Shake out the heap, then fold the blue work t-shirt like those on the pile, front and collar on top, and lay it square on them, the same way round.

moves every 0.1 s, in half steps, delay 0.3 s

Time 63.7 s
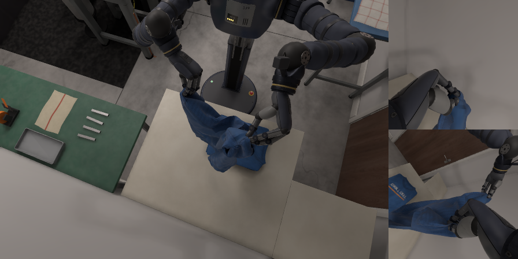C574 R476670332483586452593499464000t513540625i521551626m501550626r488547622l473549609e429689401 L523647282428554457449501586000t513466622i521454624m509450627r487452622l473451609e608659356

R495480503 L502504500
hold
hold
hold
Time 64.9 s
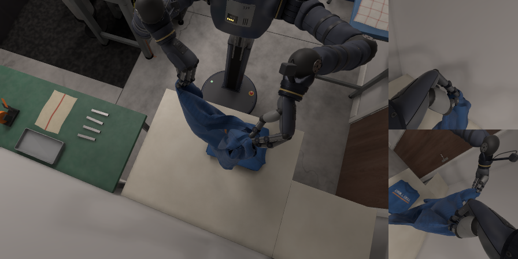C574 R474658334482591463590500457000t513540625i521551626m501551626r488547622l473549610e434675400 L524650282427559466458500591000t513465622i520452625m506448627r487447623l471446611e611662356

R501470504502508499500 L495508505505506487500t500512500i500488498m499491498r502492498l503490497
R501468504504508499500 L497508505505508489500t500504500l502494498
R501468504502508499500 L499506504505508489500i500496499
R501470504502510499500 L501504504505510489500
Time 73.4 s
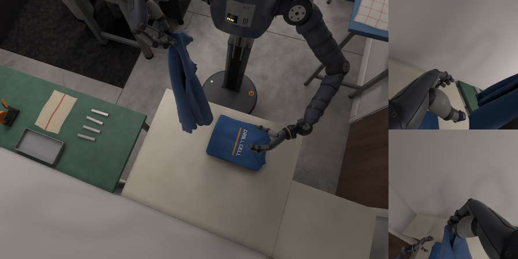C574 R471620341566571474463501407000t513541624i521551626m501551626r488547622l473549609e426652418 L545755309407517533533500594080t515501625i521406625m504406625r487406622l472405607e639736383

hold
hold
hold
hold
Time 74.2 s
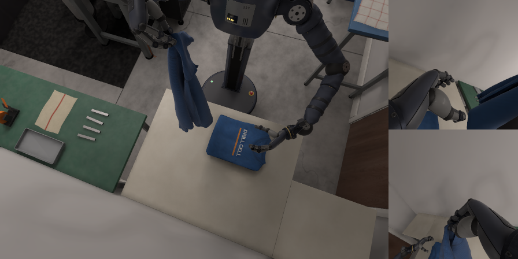C574 R471620341566571474463501407000t513541624i521551626m501551626r488547622l473549609e426652418 L545755309407517533533500594080t515501625i521406625m504406625r487406622l472405607e639736383

hold
hold
hold
hold
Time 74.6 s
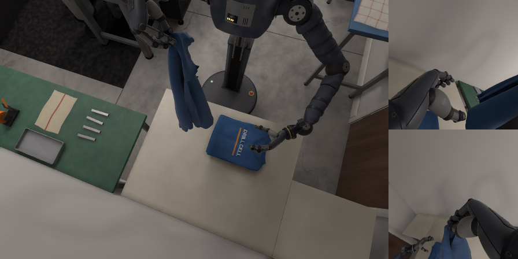C574 R471620341566571474463501407000t513541624i521551626m501551626r488547622l473549609e426652418 L545755309407517533533500594080t515501625i521406625m504406625r487406622l472405607e639736383

hold
hold
hold
L491500496501504502500t500494500i500508500m500507500r500507500l501507502
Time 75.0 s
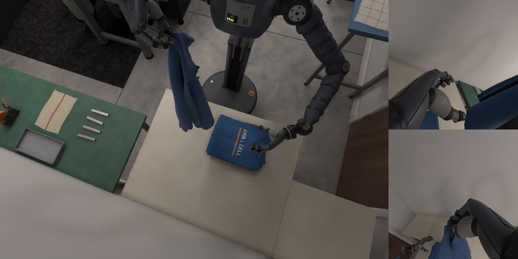C574 R471620341566571474463501407000t513541624i521551626m501551626r488547622l473549609e426652418 L545755309407517533533500594080t515501625i521406625m504406625r487406622l472405607e639736383

L478502491501508502500t500489500i500513500m500512500r500511500l501511502e469520482
L462506487501512504500t500490500i500512500m500512500r500511500l500511501e452528476
L448506486503516505500t500490500i500512500m500512500r500512500l499511500e440526467
L440506486505518505500t500491500i500505500m500505500r500505500l500506500e432518459
L437508489504520507500t500492500i500505500m500505500r500505500l500504500e428512458
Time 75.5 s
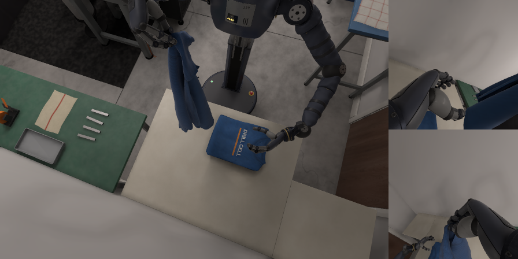C574 R471620341566571474463501407000t513541624i521551626m501551626r488547622l473549609e426652418 L542755308408516537537500593062t515493625i521416625m504415626r487414622l473414609e636738381

R500498502 L436506493503520507500t500494499i500505499m500503499r500503500
L437506496503520505500t500499500i500502500m500502500
L439506498503518505500t500494499i500503500m500503500
L439506504503516507500t500499500i500499500m500501500
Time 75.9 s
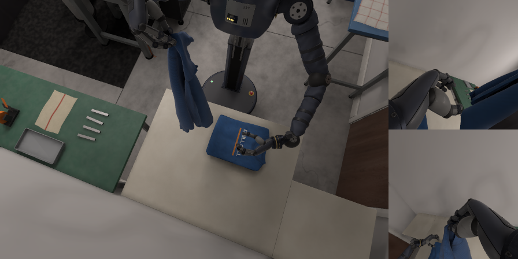C574 R470620341566571474463501407000t513541624i521551626m501551626r488547622l473549609e426652418 L529757305414510550551500586043t515482625i521425625m504424626r487423622l473422609e621743373

L440504509503514505500t500501500i500499500
L440504511503512503500m500499500
L440504512503508503500
L441504517501508502500
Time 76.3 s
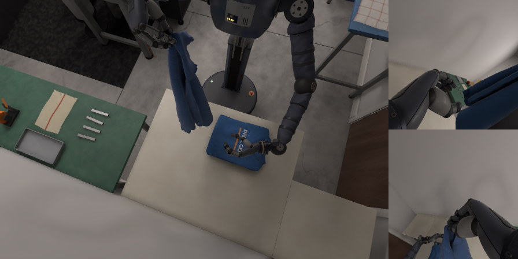C574 R471620341566571474463501407000t513541624i521551626m501551626r488547622l473549609e426652418 L515758306421504562562500579037t515479624i521427625m504427625r487425622l472423609e604743366

L444502518501508502500
L448502519501508502500
L459502515501506502500
L473502512
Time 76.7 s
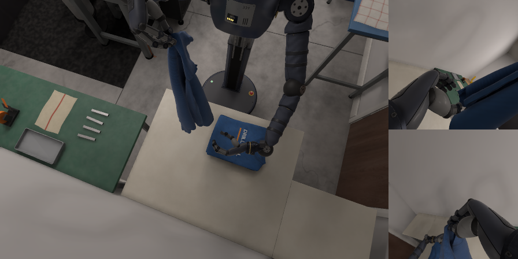C574 R471620341566571474463501407000t513541624i521551626m501551626r488547622l473549609e426652418 L502758309426502568568500574040t515481624i521426625m504426625r487425622l472423609e592743363

L488500507
hold
hold
hold
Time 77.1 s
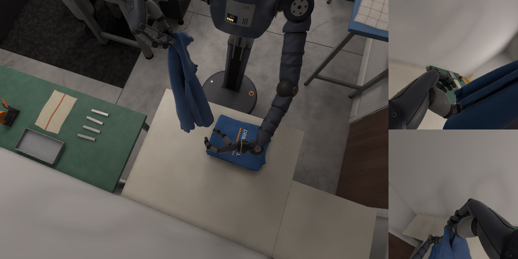C574 R470620341566571474463501407000t513541624i521551626m501551626r488547622l473549609e426652418 L494759312429500570570500571040t515481624i521426625m504426625r487425622l472423609e584743363

hold
hold
hold
L500500500500502500500
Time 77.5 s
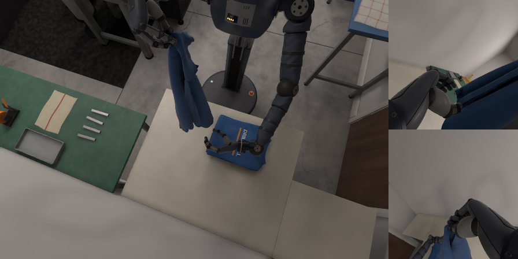C574 R471620341566571474463501407000t513541624i521551626m501551626r488547622l473549609e426652418 L495759312429500570570500571040t515481624i521426625m504426625r487425622l472423609e584743363

hold
hold
hold
hold
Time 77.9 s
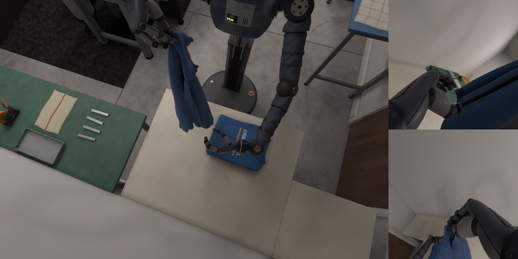C574 R471620341566571474463501407000t513541624i521551626m501551626r488547622l473549609e426652418 L494759312429500571571500571040t515481624i521426625m504426625r487425622l472423609e584743363

hold
hold
hold
hold
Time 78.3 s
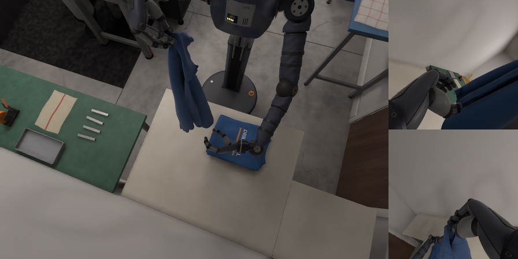C574 R470620341566571474463501407000t513541624i521551626m501551626r488547622l473549609e426652418 L494759312429500571571500571040t515481624i521426625m504426625r487425622l472423609e583743362

hold
hold
hold
hold
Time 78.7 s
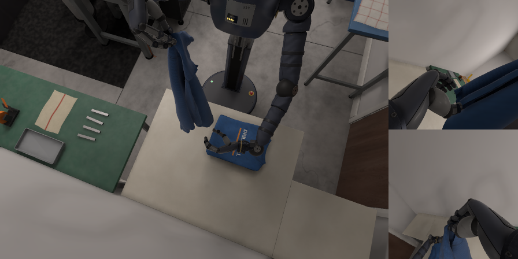C574 R471620341566571474463501407000t513541624i521551626m501551626r488547622l473549609e426652418 L494759312429500571571500571040t515481624i521426625m504426625r487425622l472423609e583743362

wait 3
L497500503500498500500e511500498
L494500509
L490498514500496500500
L487498520500494500500
L486500523500494500500
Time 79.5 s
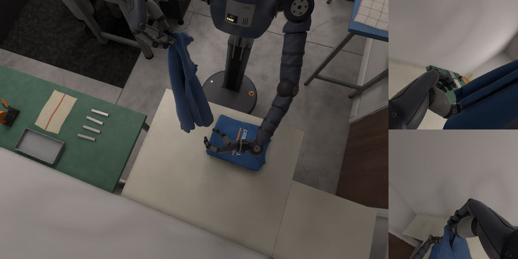C574 R470620341566571474463501407000t513541624i521551626m501551626r488547622l473549609e426652418 L494759313429500570570500571040t515481624i521426625m504426625r487425622l472423609e584743362

L484500523500494500500
L482500523500494500500
L480500522500496500500
L480500522
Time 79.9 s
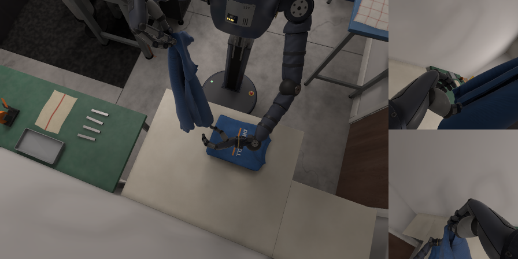C574 R471620341566571474463501407000t513541624i521551626m501551626r488547622l473549609e426652418 L491759317426500567567500574040t515481624i521426625m504426625r487425622l472423609e588746365

L479500520500498500500
L479500520
L479500520500498500500
L479500518
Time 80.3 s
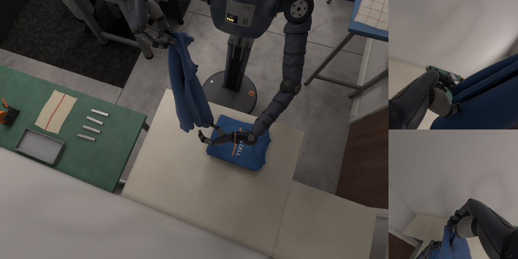C574 R471620341566571474463501407000t513541624i521551626m501551626r488547622l473549609e426652418 L487759321424500565565500576040t515481624i521426625m504426625r487425622l472423609e590749368

L480500516
L485500513
L490500508500498500500
L495500503
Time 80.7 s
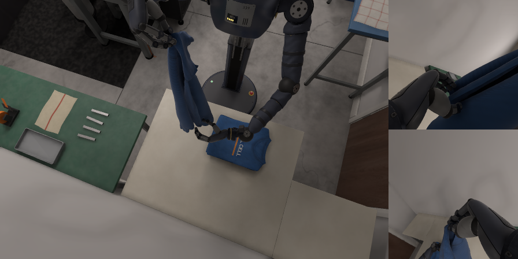C574 R471620341566571474463501407000t513541624i521551626m501551626r488547622l473549609e426652418 L482759325423500564564500577040t515481624i521426625m504426625r487425622l472423609e589751370

hold
hold
hold
hold
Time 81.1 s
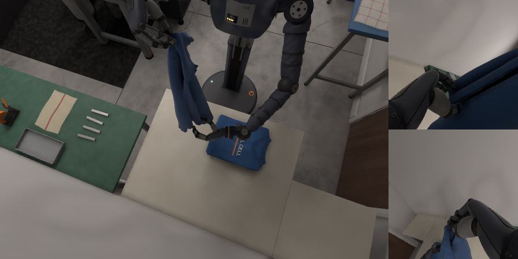C574 R470620341566571474463501407000t513541624i521551626m501551626r488547622l473549609e426652418 L480759327423500564564500577040t515481624i521426625m504426625r487425622l472423609e588752370

hold
hold
hold
hold
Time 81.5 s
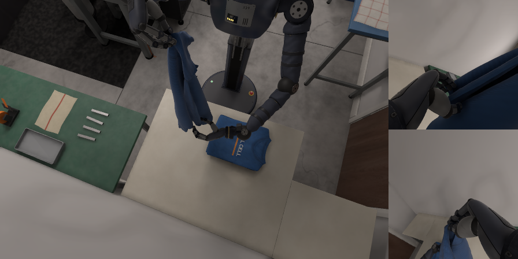C574 R471620341566571474463501407000t513541624i521551626m501551626r488547622l473549609e426652418 L480759327423500564564500577040t515481624i521426625m504426625r487425622l472423609e588752370

hold
hold
hold
hold
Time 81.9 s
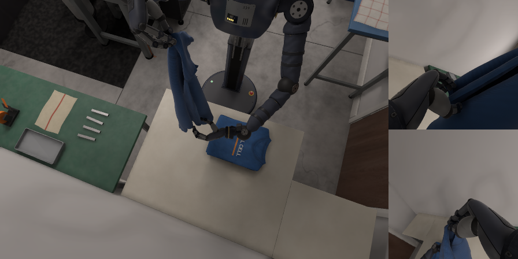C574 R471620341566571474463501407000t513541624i521551626m501551626r488547622l473549609e426652418 L480759327423500564564500577040t515481624i521426625m504426625r487425622l472423609e588752370

hold
hold
hold
hold
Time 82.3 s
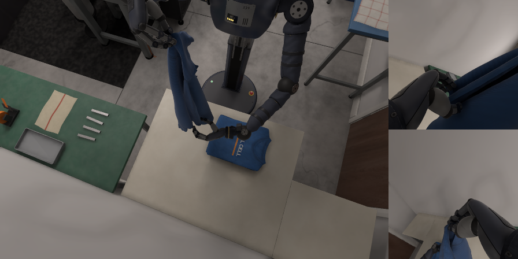C574 R470620341566571474463501407000t513541624i521551626m501551626r488547622l473549609e426652418 L480759327423500564564500577040t515481624i521426625m504426625r487425622l472423609e588752370

hold
Lt500495500i500504500m500505500r500506500l500506500
L500500502
Lt500495500i500504500m500505500r500506500l500506500
Lt500496500i500504500m500505500r500506500l500505500
Lt500496500i500504500m500505500r500506500l500505500
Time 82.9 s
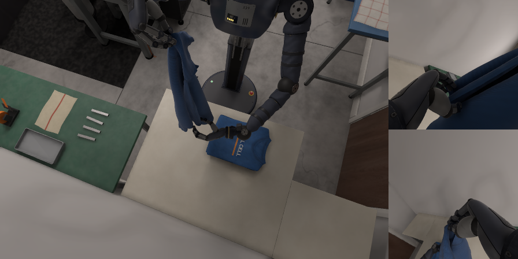C574 R471620341566571474463501407000t513541624i521551626m501551626r488547622l473549609e426652418 L480759327423500564564500577035t515478624i521428625m504429625r487428622l472426609e588752370

Lt500496500i500504500m500505500r500506500l500505500
Lt500496500i500504500m500505500r500506500l500505500
Lt500496500i500504500m500505500r500506500l500505500
Lt500496500i500504500m500505500r500506499l500505500
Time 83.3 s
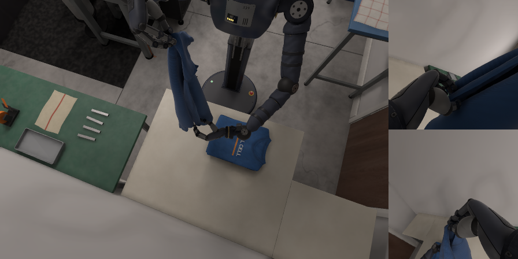C574 R471620341566571474463501407000t513541624i521551626m501551626r488547622l473549609e426652418 L480759327423500564564500577024t515473624i521433625m504435625r487436622l472433609e588752370

Lt500496500i500504500m500505500r500506499l500505500
Lt500495500i500504500m500505500r500506500l500505500
Lt500495500i500505500m500505500r500505500l500505500
Lt500495500i500505500m500505500r500505500l500505500
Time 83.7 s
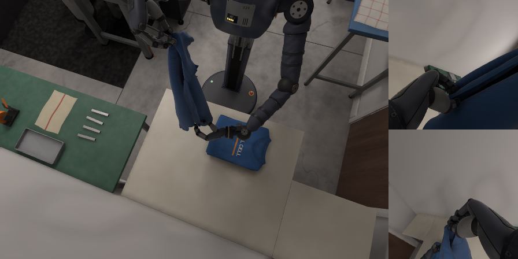C574 R471620341566571474463501407000t513541624i521551626m501551626r488547622l473549609e426652418 L480759327423500564564500577014t515468624i521438625m504441625r487443622l472440609e588752370

Lt500495500i500505500m500505500r500505500l500505500
Lt500495500i500505500m500505500l500505500
Lt500494500i500505500m500505500l500504500
Lt500493499i500506499
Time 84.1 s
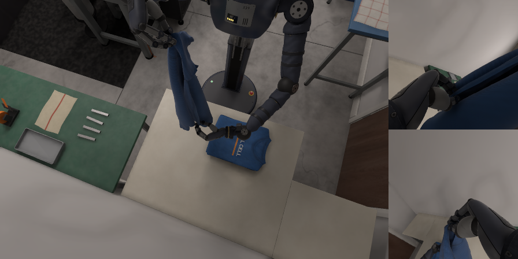C574 R471620341566571474463501407000t513541624i521551626m501551626r488547622l473549609e426652418 L480759327423500564564500577002t515463625i521444625m504448626r487450622l472446609e588752370

Lt500494499i500507498
Lt501484495i499509497m500506497
Lt503471488i498515494m501510495
Lt505460479i497521490m501513492
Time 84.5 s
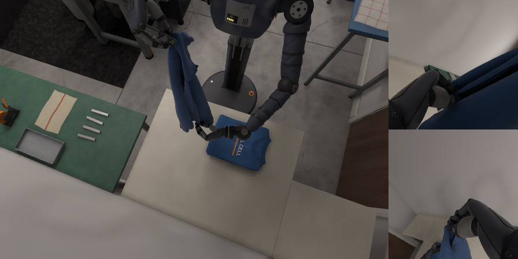C574 R471620341566571474463501407000t513541624i521551626m501551626r488547622l473549609e426652418 L480759327423500564564500577000t515462626i522447626m504450627r487453622l472451609e588752370

hold
L500498502
hold
L500498502
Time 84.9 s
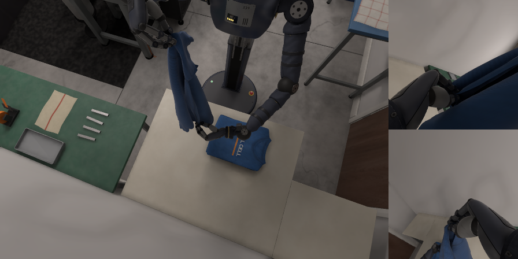C574 R471620341566571474463501407000t513541624i521551626m501551626r488547622l473549609e426652418 L480759327423500564564500577000t515460625i522448626m505450627r487453622l472451609e588752370

L500498502
L499498504
hold
L500500502
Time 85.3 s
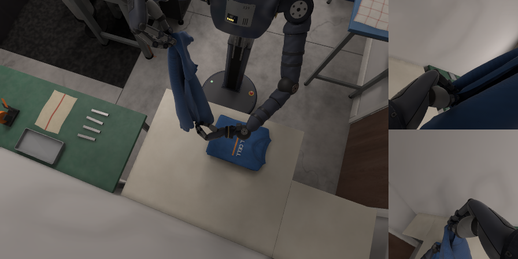C574 R471620341566571474463501407000t513541624i521551626m501551626r488547622l473549609e426652418 L480759327423500564564500577000t515460625i522448626m505450627r487453622l472451609e588752370

L500500502
hold
hold
L500498502
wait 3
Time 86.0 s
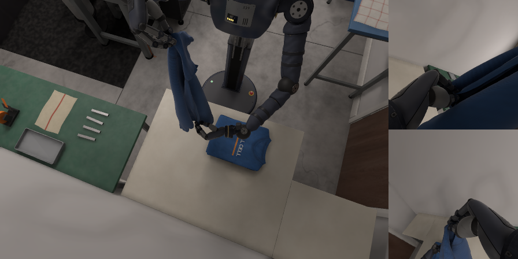C574 R471620341566571474463501407000t513541624i521551626m501551626r488547622l473549609e426652418 L479759328423500564564500577000t515460625i522448626m505450627r487453622l472451609e589752371

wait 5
R498502501 L512498493
R491506502 L526494484499496498500
R487510503 L543488475497494495500e542486489
R485514503 L556484470496492493500e552480490
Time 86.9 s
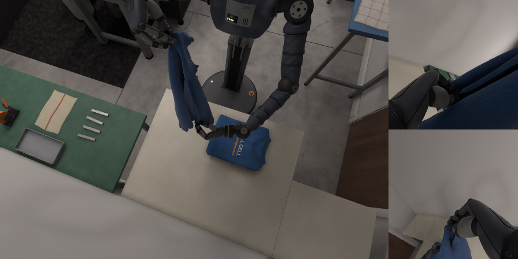C574 R470620341566571474463501407000t513541624i521551626m501551626r488547622l473549609e426652418 L479758328423500564564500577000t515460625i522448626m505450627r487453622l472451609e589752371

R483516502 L565480466494492492500e555478492
R481518504 L567478467494492492500e557478493
R479518503 L567474467496490493500e557476495
R479518503 L565472468496490493500e556474497
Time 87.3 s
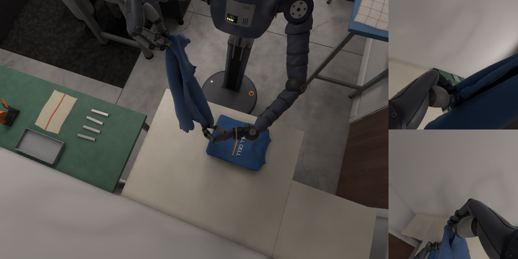C574 R467622341566571474463501407000t513541624i521550626m501551626r488547622l473549609e424654419 L490756321420505560560500580000t515460625i522448626m505450627r487453622l472451609e597749369

R481518504 L565470470494492492500
R481518504 L564468472494492492500
R483518502 L562466471494492490500
R485520503 L562464473494492490500
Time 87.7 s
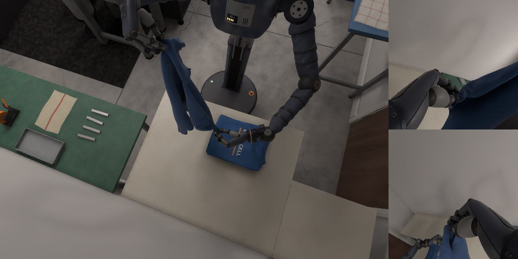C574 R463627342566571474463501407000t513541624i521550626m501551626r488547622l473549609e420658421 L504751314416512553554500584000t515460625i522448626m505450627r487453622l472451609e609744368

R483520502 L563460478494494490500
R483520502 L565458478493494488500
R483520502 L564454480493494486500e549446499
R485520503 L564450482495494486500
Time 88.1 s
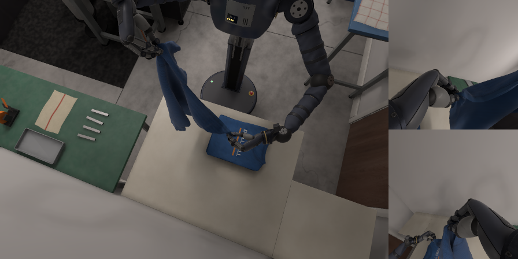C574 R459631342566571474463500407000t513541624i521550626m501551626r488547622l473549609e417662422 L518743307414521547548500588000t515460625i522447626m505450626r487453622l472451609e620737368

R485522503 L565446485495494486500
R485522503 L562444488493496486500
R485522503 L560442489493496488500
R485520503 L558442491493496488500
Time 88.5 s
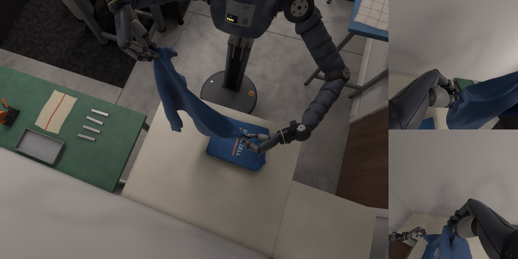C574 R456636342566571474463501407000t513541624i521550626m501551626r488547622l473549609e414665424 L533733303415532542544499590000t515460625i522447626m505450626r487453622l472451609e631726368

R487520503 L553440492493494486500
R487522503 L549438493495494486500
R486520505 L544438496495496486500
R486520505 L540436497495496488500
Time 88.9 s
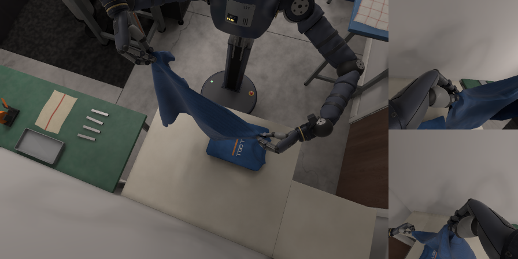C574 R452641343566571474463500407000t513541624i521550626m501551626r488547622l473549609e411669426 L546721300417542537540500591000t515460625i522447626m505451626r487453622l472451609e639716370

R487520503500498500500 L535434498495496488500e512464503
R487520503 L533432498495498488500e507460497
R488520505500498500500 L533432500496500489500e499470494
R488518505 L531430499496498489500e496470491
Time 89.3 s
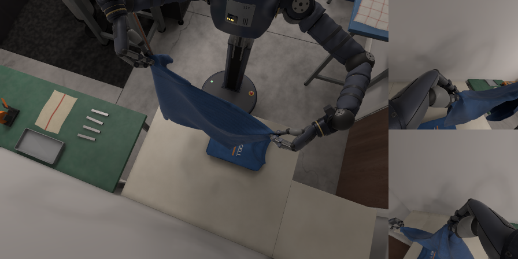C574 R449646344566571474463500407000t513541624i521550626m501551626r488547622l473549609e409673428 L556708299420551532537500593000t515460625i522447626m505451626r487453622l472451609e643708371

R487518503500498500500 L529426501496498489500e493468488
R489520504 L528422503495498488500
R488520505 L524422502495498488500
R488518505500498500500 L522420503496500489500
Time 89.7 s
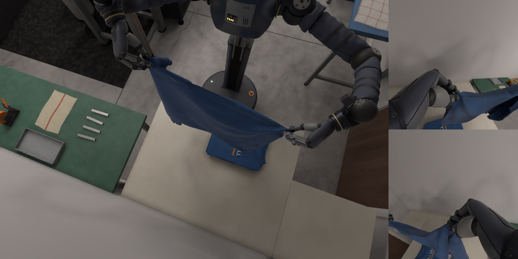C574 R447650344566571475464500407000t513541624i521550626m501551626r488547622l473549609e407677430 L563692298425559529535500594000t515459625i522447626m505451626r487453622l472451609e644700371

R488516505 L518422504496500489500
R490516506 L515428506496498491500
R493514504 L511444507497498493500
R495508503500498500500 L507462506497500495500
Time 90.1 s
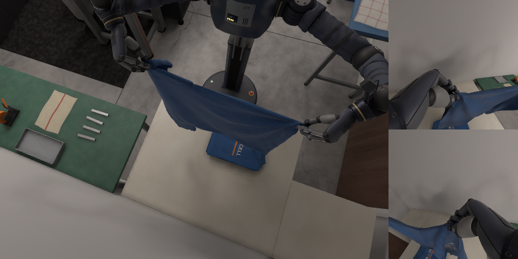C574 R445654345567571476466500406000t513541624i521550626m501551626r488547622l473549609e405680433 L568675299430566526535500594000t515459625i522447626m505451626r487453622l472451609e641693367

L503480503
hold
L500500500500500500500
L500500500
